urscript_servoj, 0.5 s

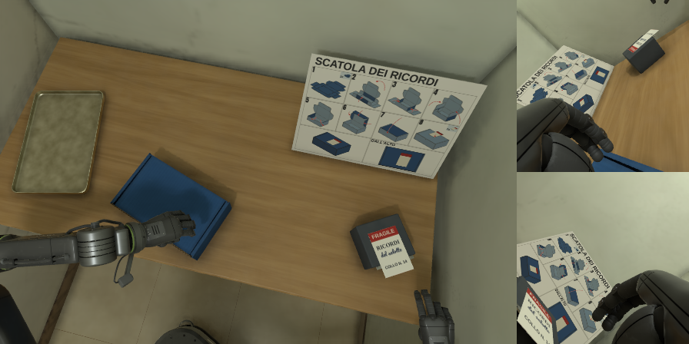R joints 51 43 -20 75 98 -46 -59, 690 -298 923, 67 31 -67, 42 58 70, 31, tips 13 18 104, 20 61 105, 5 61 105, -8 34 55, -18 33 50. L joints 121 77 -106 127 84 -49 26, 480 221 933, 22 -13 -97, -84 48 -26, 26, tips 13 -21 105, 18 -59 105, 4 -59 105, -11 -59 102, -23 -61 92. Torso joints 531. Base. Camera 483 -9 1769, 26 21 -94, 61 -80 -1
servoj([0.8899, 0.7580, -0.3481, 1.3028, 1.7112, -0.8054, -1.0221]) # right
rq_move(158) # right
set_thumb([0.013, 0.018, 0.104]) # right
set_index([0.020, 0.061, 0.105]) # right
set_middle([0.005, 0.061, 0.105]) # right
set_ring([-0.008, 0.034, 0.055]) # right
set_little([-0.018, 0.033, 0.050]) # right
servoj([2.1193, 1.3464, -1.8474, 2.2159, 1.4596, -0.8610, 0.4617]) # left
rq_move(174) # left
set_thumb([0.013, -0.021, 0.105]) # left
set_index([0.018, -0.059, 0.105]) # left
set_middle([0.004, -0.059, 0.105]) # left
set_ring([-0.011, -0.059, 0.102]) # left
set_little([-0.023, -0.061, 0.092]) # left
set_torso([0.531])
set_base([0.000, 0.000, 0.0000])

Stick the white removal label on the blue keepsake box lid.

servoj([0.8250, 0.6491, -0.3095, 1.2168, 1.7545, -0.7506, -1.1964]) # right
rq_move(156) # right
set_thumb([0.013, 0.017, 0.105]) # right
set_ring([-0.008, 0.034, 0.056]) # right
set_little([-0.017, 0.033, 0.050]) # right
set_thumb([0.013, -0.020, 0.105]) # left
set_index([0.018, -0.059, 0.106]) # left
set_middle([0.004, -0.058, 0.106]) # left
set_little([-0.023, -0.060, 0.092]) # left
set_base([0.000, 0.000, -0.0001])
